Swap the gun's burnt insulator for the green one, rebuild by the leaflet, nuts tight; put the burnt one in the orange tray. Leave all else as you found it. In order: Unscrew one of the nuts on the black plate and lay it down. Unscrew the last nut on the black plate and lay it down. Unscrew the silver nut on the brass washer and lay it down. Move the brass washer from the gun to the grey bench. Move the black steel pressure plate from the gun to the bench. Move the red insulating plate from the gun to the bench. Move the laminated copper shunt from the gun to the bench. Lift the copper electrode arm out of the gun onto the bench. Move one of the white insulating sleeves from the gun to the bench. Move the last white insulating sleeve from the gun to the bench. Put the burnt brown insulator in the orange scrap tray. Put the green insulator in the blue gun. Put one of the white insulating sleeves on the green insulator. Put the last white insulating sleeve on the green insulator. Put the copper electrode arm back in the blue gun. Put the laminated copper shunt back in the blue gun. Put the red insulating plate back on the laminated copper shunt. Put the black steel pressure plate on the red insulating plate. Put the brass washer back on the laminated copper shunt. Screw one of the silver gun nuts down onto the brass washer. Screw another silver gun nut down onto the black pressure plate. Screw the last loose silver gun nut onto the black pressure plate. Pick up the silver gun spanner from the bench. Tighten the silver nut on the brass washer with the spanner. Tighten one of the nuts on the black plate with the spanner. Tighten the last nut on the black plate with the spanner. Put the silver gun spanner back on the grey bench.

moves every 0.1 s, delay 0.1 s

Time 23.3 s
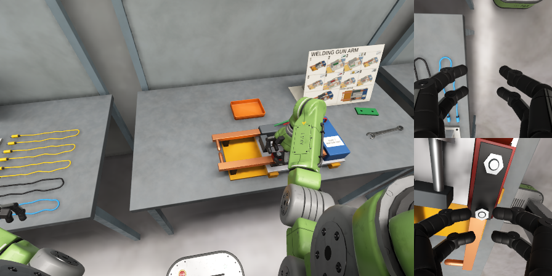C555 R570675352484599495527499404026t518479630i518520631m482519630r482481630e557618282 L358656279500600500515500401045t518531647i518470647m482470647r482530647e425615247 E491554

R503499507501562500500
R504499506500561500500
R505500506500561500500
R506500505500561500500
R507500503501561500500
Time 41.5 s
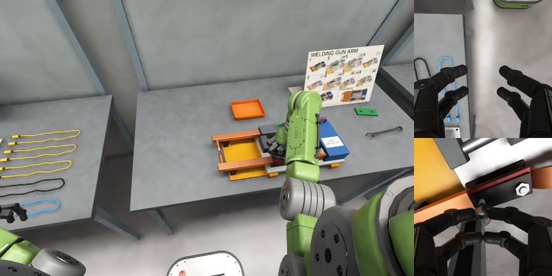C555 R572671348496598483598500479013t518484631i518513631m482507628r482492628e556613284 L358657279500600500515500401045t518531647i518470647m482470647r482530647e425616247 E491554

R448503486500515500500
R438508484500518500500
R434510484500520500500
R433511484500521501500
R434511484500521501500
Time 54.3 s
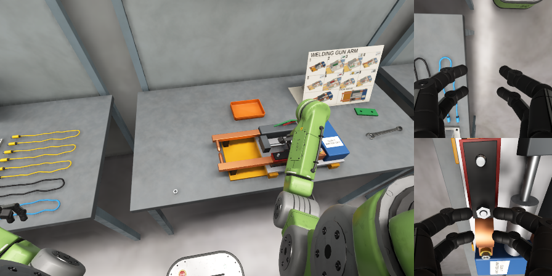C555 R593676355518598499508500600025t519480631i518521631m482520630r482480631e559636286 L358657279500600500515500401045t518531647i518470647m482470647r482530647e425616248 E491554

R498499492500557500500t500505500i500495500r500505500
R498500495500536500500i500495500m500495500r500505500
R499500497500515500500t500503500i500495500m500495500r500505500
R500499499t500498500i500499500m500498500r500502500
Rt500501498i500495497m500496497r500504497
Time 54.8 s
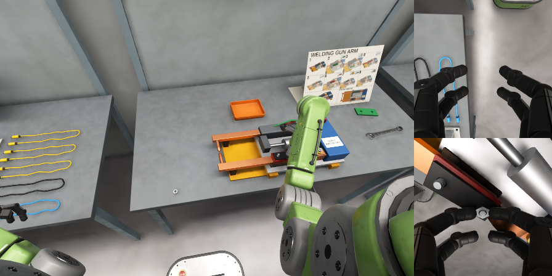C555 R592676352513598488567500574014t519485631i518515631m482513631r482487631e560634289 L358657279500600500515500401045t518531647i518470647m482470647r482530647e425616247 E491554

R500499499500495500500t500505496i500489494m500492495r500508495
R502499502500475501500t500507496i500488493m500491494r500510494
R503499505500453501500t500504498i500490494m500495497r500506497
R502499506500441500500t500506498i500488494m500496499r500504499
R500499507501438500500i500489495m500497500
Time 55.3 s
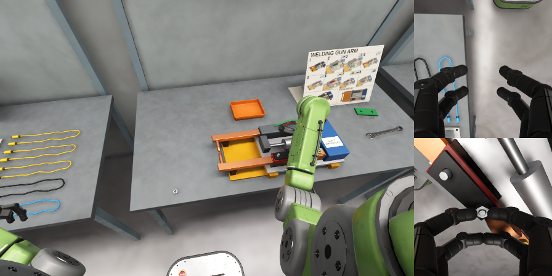C555 R593676354516599494530500595012t519486629i518514630m482507626r482494626e559635286 L358657279500600500515500401045t518531647i518470647m482470647r482530647e425616247 E491554

R498500507500438500500r500503500
R497500506500437500500t500505498i500489495
R495500505500438500500i500490495m500498499r500502499
R494501504501438500500t500504498r500501499
R493501502501437500500t500503499i500491496m500499500
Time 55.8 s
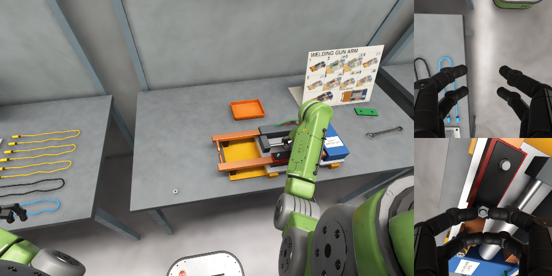C555 R592676359512599512430500571011t519487630i518514631m482507627r482494628e559636282 L358657279500600500515500401045t518531647i518470647m482470647r482530647e425616247 E491554

R492501501500437500500i500492496r500500499
R492501499500438500500t499502499m500500501r500501500
R492501497500438500500r500501500
R493501495500438500500
R493501494500438501500m500500499r500500499
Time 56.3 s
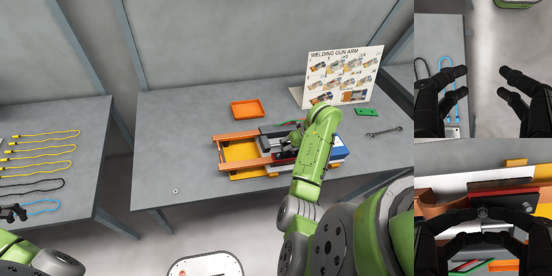C555 R588676360495599516405500470011t518486630i518513631m482507629r482493628e561634282 L358657279500600500515500401045t518531647i518470647m482470647r482530647e425616248 E491554

R495501493500438501500
R496501492500438501500
R497501491500438500500t501504498i500492496m500498499r500502499
R499501491500439500500t501505498r500503499
R501501490500439500500i500491495m500497499
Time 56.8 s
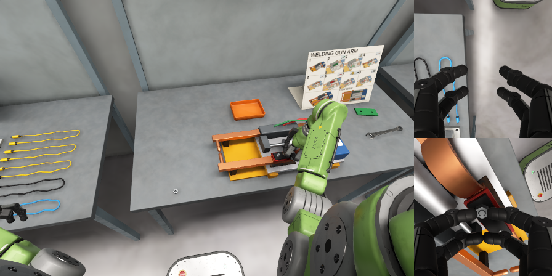C555 R584676356483599503483500401012t518486630i518513631m482507628r482493627e564627286 L358657279500600500515500401045t518531647i518470647m482470647r482530647e425616248 E491554

R503501490500438500500t500505498
R504501491500438500500m500498499
R506501492499438500500
R507501493499438500500
R507501494499442500500t500504499i500494497m500499500r500501500
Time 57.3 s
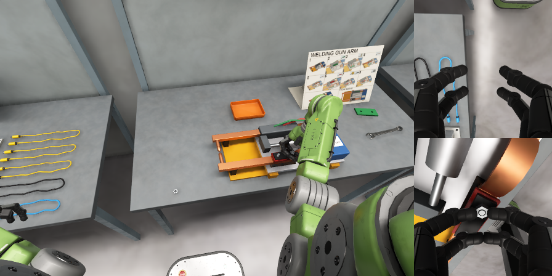C555 R586676352490599487580500440012t519486630i518513631m482507628r482493628e563618289 L358657279500600500515500401045t518531647i518470647m482470647r482530647e425616248 E491554

R505501496499464500500t500501500i500498499
Rt500499500i500501500m500501500r500499500
R500501498500500500500t500498500i500501500m500501500
R500501498500506500500t500497500i500502500m500502500r500498500
R497500500500526500500t500497500i500503500m500503500r500497500e503499500
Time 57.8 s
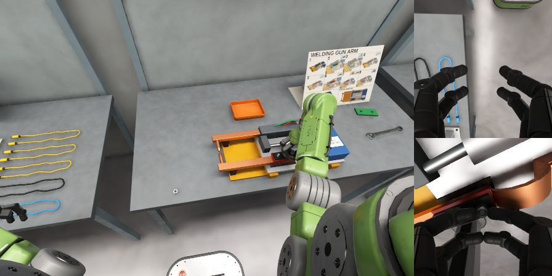C555 R588676351496599483597500477014t519484630i518514630m482508628r482492628e562616289 L358657279500600500515500401045t518531647i518470647m482470647r482530647e425616247 E491554

R495499502500547500500t500495500i500506500m500508500r500492500
R494499504500559500500m500510501r500490501
R495500505500561500500m500509502r500491502
R496499507501562500500m500506502r500494502
R497499507501561500500
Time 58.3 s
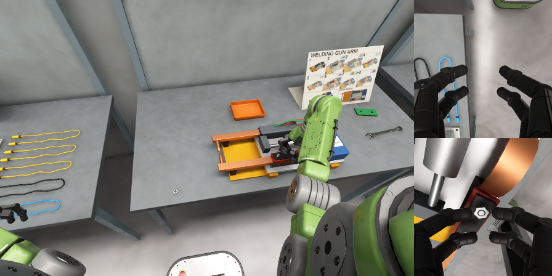C555 R585676353486598490555499416025t519479630i518520631m482517629r482483629e564620288 L358657279500600500515500401045t518531647i518470647m482470647r482530647e425617247 E491554

R499499507500561500500
R501500507500561500500
R503500507501561500500
R505500506501562500500
R507499505500561501500
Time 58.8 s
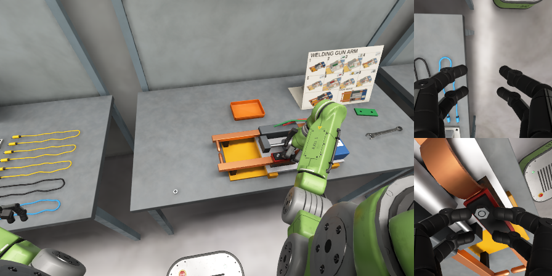C555 R585676358487599510442500418026t519479630i518520631m482520630r482480630e562632283 L358657279500600500515500401045t518531647i518470647m482470647r482530647e425617248 E491554

R507499504500561501500
R508500502500561500500
R508500500500562500500
R508500499500561500500
R508499497500562500500
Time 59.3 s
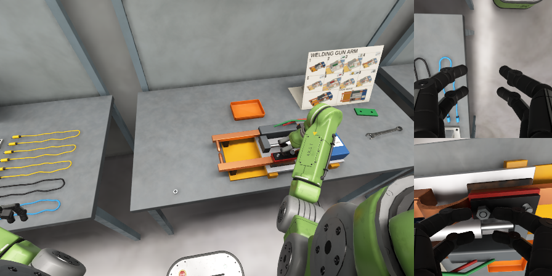C555 R589676360500599517400500502026t519479630i518520631m482520630r482480630e560635281 L358657279500600500515500401045t518531647i518470647m482470647r482530647e425617248 E491554

R507500495500561500500
R507500494500561500500
R506500493500561500500
R504499492500561500500
R501499491500561500500
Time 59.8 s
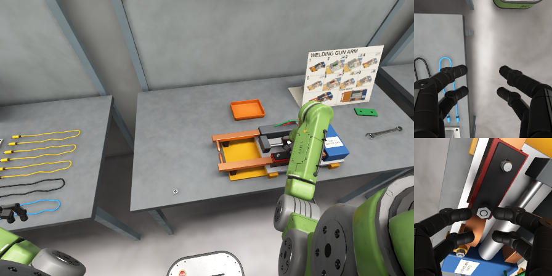C555 R593676357516599506465500594026t519479630i518520631m482520630r482480630e559636284 L358657279500600500515500401045t518531647i518470647m482470647r482530647e425617248 E491554

R500499490500561500500t500504500i500497500m500498500r500502500
R498500491499561500500t500506500i500495500m500495500r500504500
R497500492499557500500i500495500
R498500495500537500500t500503500i500495500m500495500r500504500
R500500497500515500500t500502500i500495500m500495500r500504500
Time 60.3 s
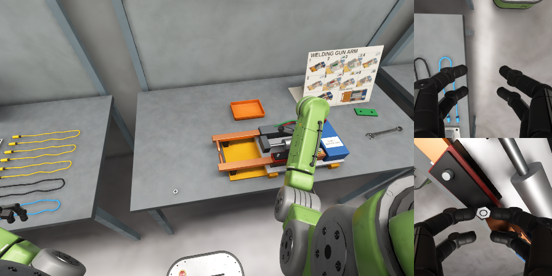C555 R592676352514598489563500578016t519484630i518516631m482516630r482483630e560634289 L358657279500600500515500401045t518531647i518470647m482470647r482530647e425617247 E491554

Rt500502500i500501500m500496500r500504500
Rt500498500i500499499m500499500r500500501
R500499499500495500500t500500499i500496498m500498499r500502499
R502499502500475500500t500503498i500492496m500495497r500505497
R503499505500453500500t500505498i500491496m500494496r500507496
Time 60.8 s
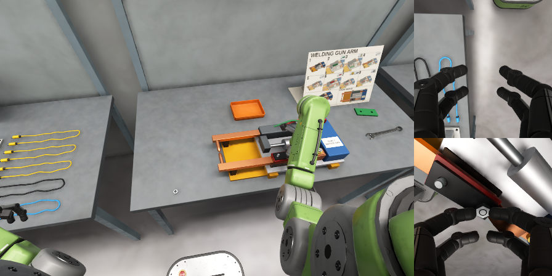C555 R593676352514598489563500578014t519485630i518515630m482511630r482487630e560634288 L358657279500600500515500401045t518531647i518470647m482470647r482530647e425617247 E491554

R502500506500441500500t500503499m500496498r500504498
R500500507500439500500t500505498i500490496m500496499r500504499
R498500507500438500500
R497500506500437500500
R496501505500438500500i500490495
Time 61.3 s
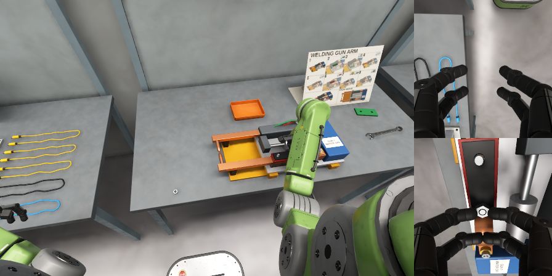C555 R593676357517598505466500594012t519486630i518514631m482506627r482493628e559636283 L358657279500600500515500401045t518531647i518470647m482470647r482530647e425617247 E491554

R495501504500438500500
R493501502500438501500
R492501501500437501500
R492501499500438500500
R492501497501438500500
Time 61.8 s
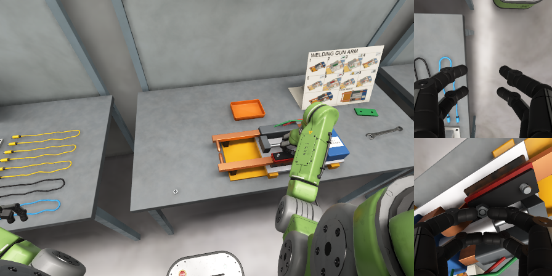C555 R589676360502599517401500513012t519486630i518514631m482506628r482493628e560635281 L358657279500600500515500401045t518531647i518470647m482470647r482530647e425617247 E491554

R493501496500438501500i500491495m500499499r500501499
R493501494500438501500t500504498
R495501493500438500500i500491496
R496501491500438500500
R498501491500438500500
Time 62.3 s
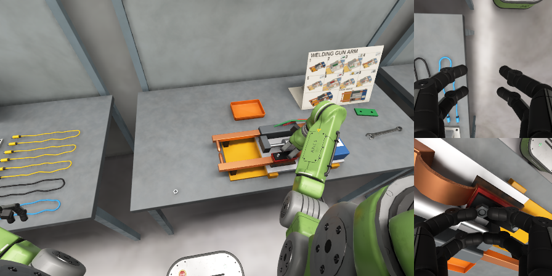C555 R585676358486599510443500418012t519486630i518513631m482506627r482493627e563630284 L358657279500600500515500401045t518531647i518470647m482470647r482530647e425617248 E491554

R499501490500438501500i500491495m500498499
R501501490500439501500r500502499
R503501491500439501500
R504501491500438500500
R506501492500438500500
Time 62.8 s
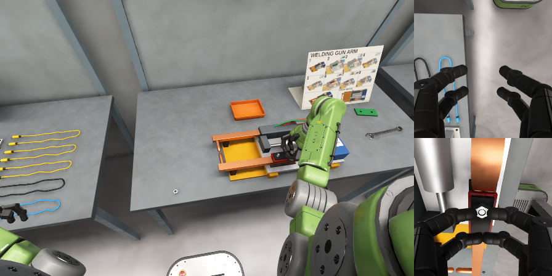C555 R585676354484598494536500407012t519486630i518513631m482506627r482493627e564623288 L358657279500600500515500401045t518531647i518470647m482470647r482530647e425617248 E491554

R507501493499438500500
R507501495499443500500t500504499i500493497r500501500
R505501496500463500500t500501500i500498499m500499500
Rt500499500i500501500m500501500r500499500
R500501498500500500500t500498500
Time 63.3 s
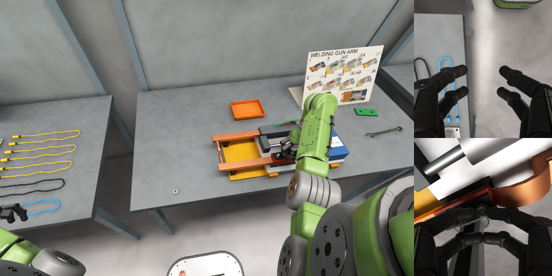C555 R588675351496599484598500478012t519486630i518513631m482506628r482492628e563616289 L358657279500600500515500401045t518531647i518470647m482470647r482530647e425617247 E491554

R499501499499507500500t500497500i500502500m500502500r500498500
R497500501500526500500t500497500i500503500m500503500r500497500e502500501
R495500502500547500500t500495500i500506500m500508501r500492501
R494499504500558500500i500506501m500511502r500491502
R495499505500561500500i500504500m500510502r500492502
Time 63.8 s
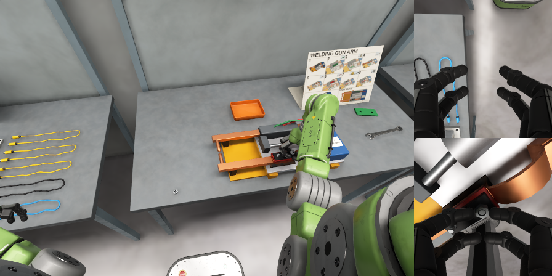C555 R586676352489598486578500438022t519480630i518518630m482512628r482487628e563619289 L358657279500600500515500401045t518531647i518470647m482470647r482530647e425617247 E491554

R497499506500561500500t500500501i500502500m500506502r500495502
R498500507500562500500m500503501r500497501
R499499508500561500500
R501499507500561500500
R503500507501561500500
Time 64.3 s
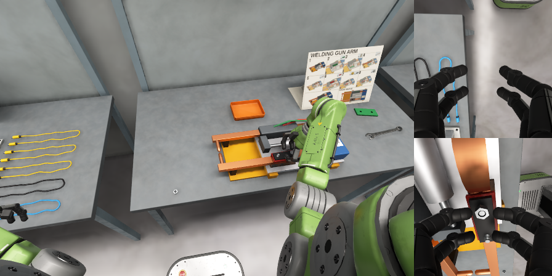C555 R585676356483599503482500402025t519479631i518521631m482520630r482480630e563628285 L358657279500600500515500401045t518531647i518470647m482470647r482530647e425617248 E491554

R504500506501561500500
R506500505500562500500
R507499503500561500500
R508500502500561500500
R508500500500561500500
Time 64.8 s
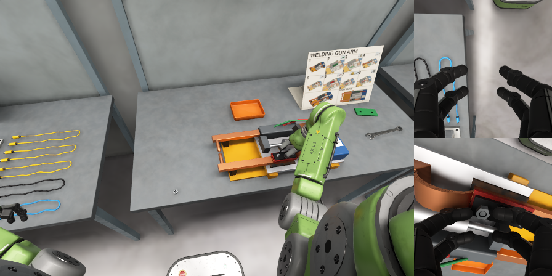C555 R588676360495599517405500470025t519480631i518521631m482520630r482480630e560635281 L358657279500600500515500401045t518531647i518470647m482470647r482530647e425617248 E491554

R508499499500561500500
R509499497500561500500
R508500495500562500500
R506500494500562500500
R505499493500561500500
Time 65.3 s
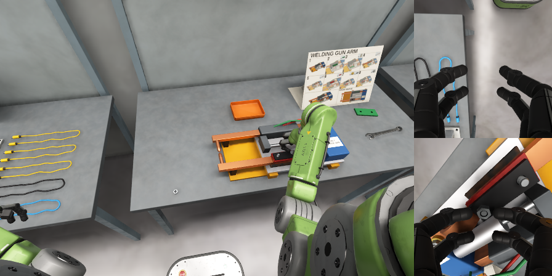C555 R592676358512599512429500571025t519480631i518521631m482520630r482480630e559636282 L358657279500600500515500401045t518531647i518470647m482470647r482530647e425617248 E491554

R504500492500560500500
R502500491500561500500
R500500490500561500500t500504500i500497500m500498500r500502500
R498499491500561500500t500506500i500495500m500496500r500505500
R497499492500557500500i500495500m500496500
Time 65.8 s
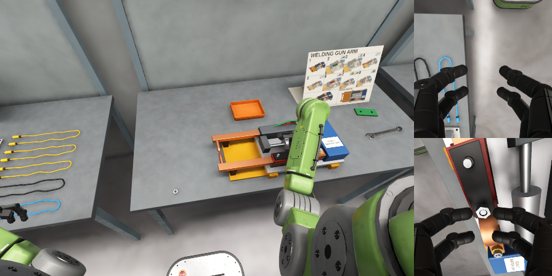C555 R593676354516599495529500596022t519482631i518519631m482519630r482481630e560635287 L358657279500600500515500401045t518531647i518470647m482470647r482530647e425617247 E491554

R498499495500537500500t500503500i500495500m500496500r500505500
R499500497500515500500t500502500i500495500m500496500r500505500
Rt500498500i500495500m500496500
Rt500499499i500498499m500499500r500501500
R501500499500495500500t500501498i500496497m500497498r500502498
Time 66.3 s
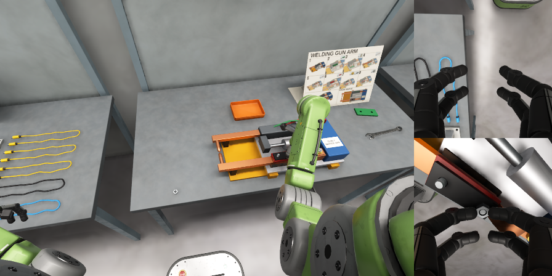C555 R592676352513598489567500574014t519485631i518514631m482513630r482488630e560634289 L358657279500600500515500401045t518531647i518470647m482470647r482530647e425617247 E491554

R502500502500475500500t500504498i500493496m500495497r500505497
R503500504500453500500t500503499i500495497m500497498r500503498
R502499506500441500500t500503499i500494497m500498499r500503499
R500499507500439500500i500493497m500499500
R499500507500438500500
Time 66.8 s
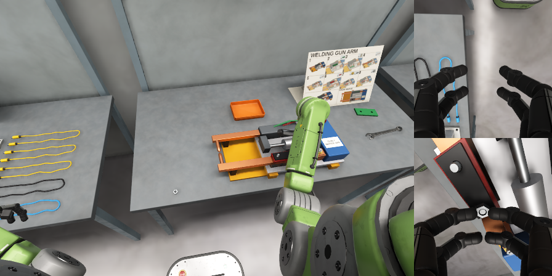C555 R594676355517599498509500600012t519486629i518514630m482510628r482492628e559636285 L358657279500600500515500401045t518531647i518470647m482470647r482530647e425617247 E491554

R497500506500438500500
R496500505500438500500
R495500504500437500500
R494501503501437500500
R493501501501437500500
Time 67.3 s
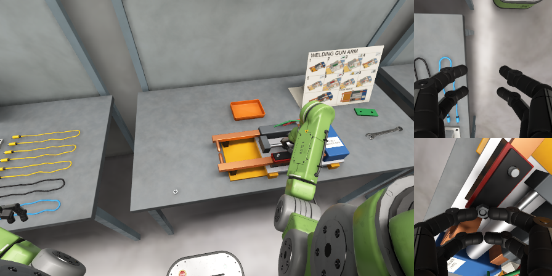C555 R591676359509599514416500554012t519486629i518514630m482509628r482492628e559636281 L358657279500600500515500401045t518531647i518470647m482470647r482530647e425617247 E491554

R492501499500438500500i500494497
R492501498500438500500
R493501496500438500500
R493501495500438501500
R495501493500438501500
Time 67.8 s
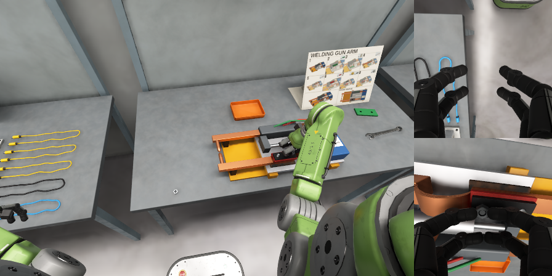C555 R587676359492599515413500450012t519486629i518514630m482509628r482492628e562633283 L358657279500600500515500401045t518531647i518470647m482470647r482530647e425617248 E491554

R496501492500438501500
R497501491500438500500
R499501490500438500500
R501501490500438501500
R502501490500438501500
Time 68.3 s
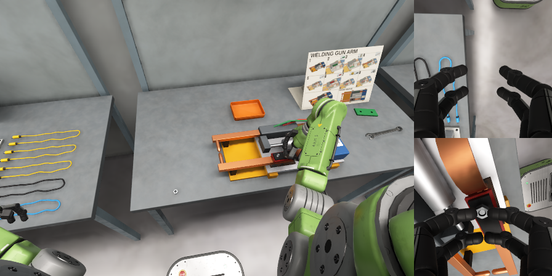C555 R585676355483599499504500400012t519486629i518513630m482509628r482492628e564625287 L358657279500600500515500401045t518531647i518470647m482470647r482530647e425617248 E491554

R504501491500438500500
R505501492500438500500
R506501493500439500500
R507501494499443500500t500502500i500496498
R505500496499463500500t500501500i500499500
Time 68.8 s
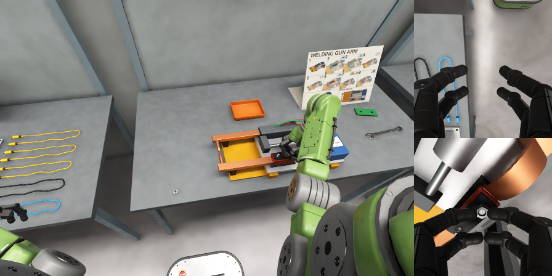C555 R587676352493599485590500457012t519486629i518513630m482509628r482492628e563617290 L358657279500600500515500401045t518531647i518470647m482470647r482530647e425617248 E491554

R502500497t500499500i500501500m500501500r500499500
R500500498500500500500t500498500i500501500m500502500r500498500
R499500498500507500500t500497500i500502500m500503500r500497500
R497500500500526500500t500497500i500503500m500503500r500497500e502501501
R495500503500547500500t500495500i500506500m500507501r500492501
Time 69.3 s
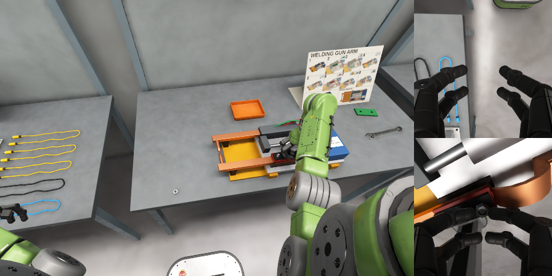C555 R587676351495598483596500471016t519483629i518515630m482511628r482490628e563616289 L358657279500600500515500401045t518531647i518470647m482470647r482530647e425617248 E491554

R494500505500559500500m500508502r500491502
R495500505500561500500t500498501m500507502r500492502
R497500506500561500500
R498499507501561500500
R499499507501561500500m500501501
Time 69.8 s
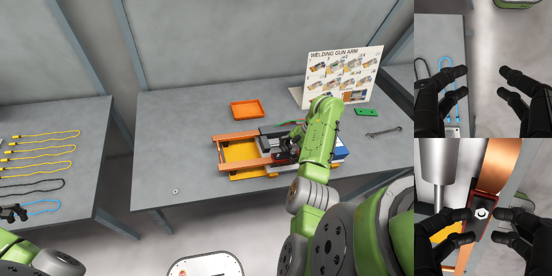C555 R585676354483598495524500403025t519479630i518520630m482519630r482481630e564624287 L358657279500600500515500401045t518531647i518470647m482470647r482530647e425617247 E491554

R501500507500561500500m500501501r500499501
R503500507500561500500
R504500507500561500500
R506500505500561500500
R507500503500561500500
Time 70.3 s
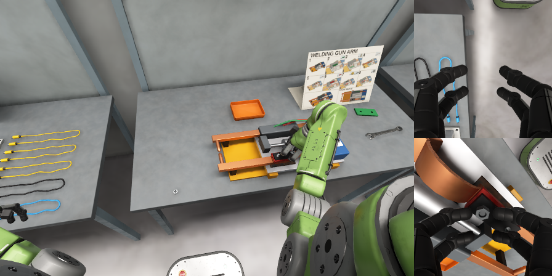C555 R586676358487599511434500425025t519479630i518521630m482520631r482480631e562631283 L358657279500600500515500401045t518531647i518470647m482470647r482530647e425617248 E491554

R508500501501562500500
R508500500501562500500
R508500499500561500500
R508500498500561500500
R507501495500561500500
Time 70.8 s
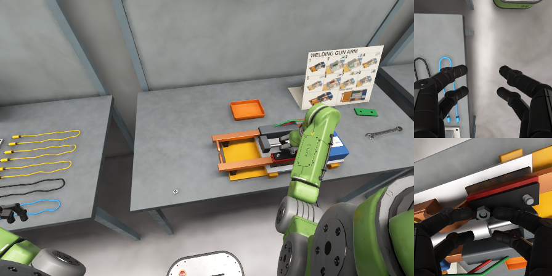C555 R590676360504598517403500523025t519479630i518521630m482520631r482480631e560636281 L358657279500600500515500401045t518531647i518470647m482470647r482530647e425617248 E491554

R507500494500562500500
R505500492500561500500
R504500491500561500500
R502500491500561500500
R500500491500561500500t500503500i500498501m500497500r500503500
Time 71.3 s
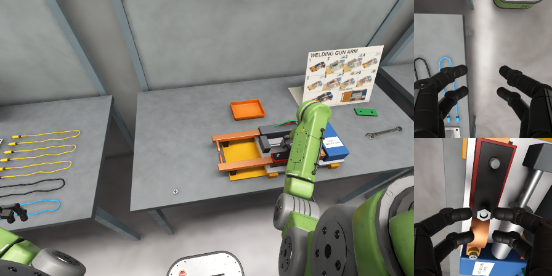C555 R593677356517598504475500597025t519479630i518521630m482520631r482480631e559636284 L358657279500600500515500401045t518531647i518470647m482470647r482530647e425617247 E491554

R498500491500561500500t500505500i500496501m500495500r500505500
R497500492500557500500i500495500m500495500r500505500
R498500495500537500500t500504500i500495500m500495500r500505500
Ri500500499m500495500r500505500
R500499498500502500500t499503500i500501500m500495500r500505500
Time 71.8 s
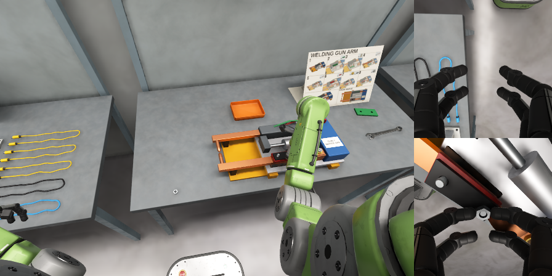C555 R592677352513598489566500576016t519484631i518516631m482515631r482485631e560635289 L358657279500600500515500401045t518531647i518470647m482470647r482530647e425617247 E491554

Rt499499499i500497499m500499499r500501499
Rt500501498i500493497m500497497r500503497
R501500500500495500500m500497497
R502500503500475500500t500503499i500492497m500496498r500504498
R503499505500452500500
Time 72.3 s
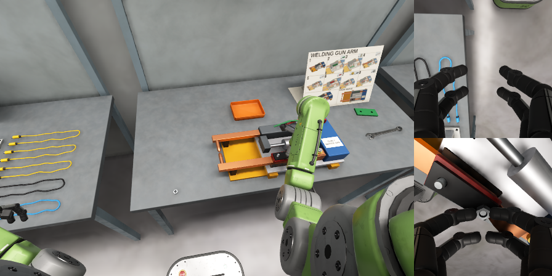C555 R592677352513598489566500576014t519485629i518515630m482510628r482490628e560635289 L358657279500600500515500401045t518531647i518470647m482470647r482530647e425617247 E491554

R502499506500439500500i500494498r500502500
R501499507500437500500
R499499507500437500500
R497499506500436500500
R495500505500437500500
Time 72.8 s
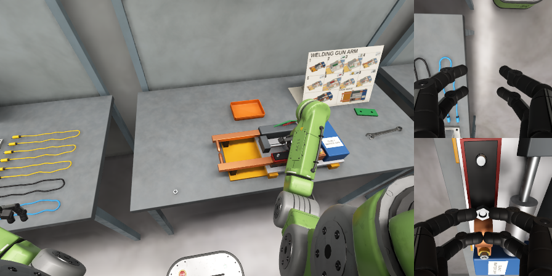C555 R593677357516598506463501593013t518486630i518515631m482508628r482492628e559637283 L358657279500600500515500401045t518531647i518470647m482470647r482530647e425617247 E491554

R494500504501436501500
R493499502501437501500
R492499501500437500500
R492499499500437500500
R492500497500436500500
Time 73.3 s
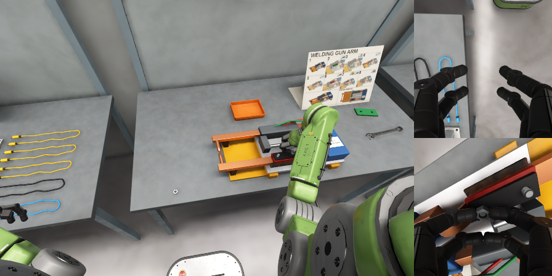C555 R589677360502599517400500507013t518485630i518514631m482508628r482492628e560636281 L358657279500600500515500401045t518531647i518470647m482470647r482530647e425617247 E491554

R493500495501436500500
R493499493500436500500
R495499492500437501500
R497499491500437501500
R498499490500437500500
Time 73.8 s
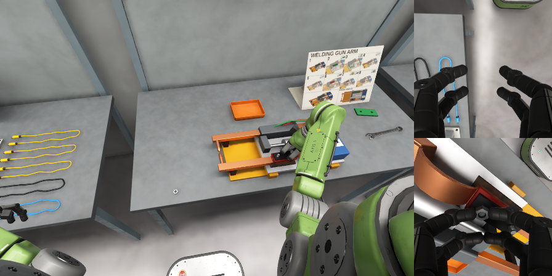C555 R585676358485598509450500413013t518485630i518514631m482508628r482492628e563630284 L358657279500600500515500401045t518531647i518470647m482470647r482530647e425617247 E491554

R500500490500437500500
R502500490500437500500
R504499491500436500500
R505499492500436500500
R506499493500436500500
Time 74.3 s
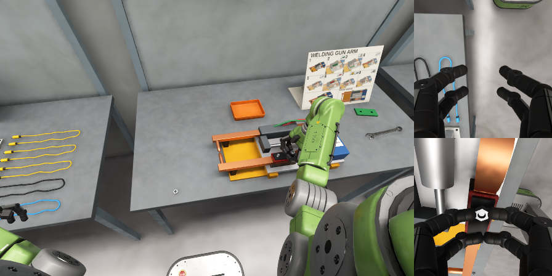C555 R585676353486599490556500417013t518485630i518514631m482508628r482492628e564621289 L358657279500600500515500401045t518531647i518470647m482470647r482530647e425617247 E491554

R508499494500437500500
R508499496500441500500
R505498497500462500500
R502496498500484500500
R501494499
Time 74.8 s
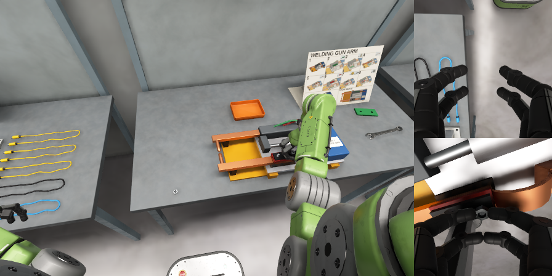C555 R589676351499598483600500493013t518485630i518514630m482508628r482492628e562616289 L358657279500600500515500401045t518531647i518470647m482470647r482530647e425617247 E491554

R500492499500502500500
R498490499500514500500
R497489500500524500500
R498492500500520500500
hold
